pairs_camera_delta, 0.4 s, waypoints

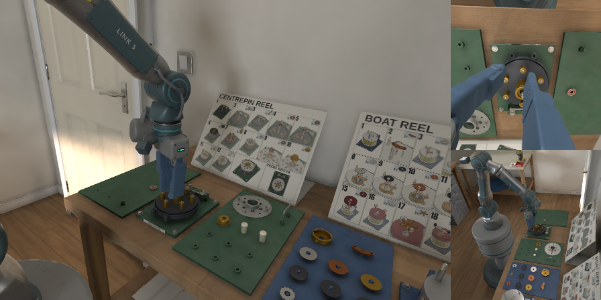R -147 92 658, -9 91 40, -65 -36 67, 32. Base. Camera 431, 7 -93 -37

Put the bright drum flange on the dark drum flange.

position x=+56 y=-14 z=+6 rotation rx=+2.1 ry=-24.9 rz=-9.4 grip=+15 | base forward=+0 left=+0 turn_left=+0.0
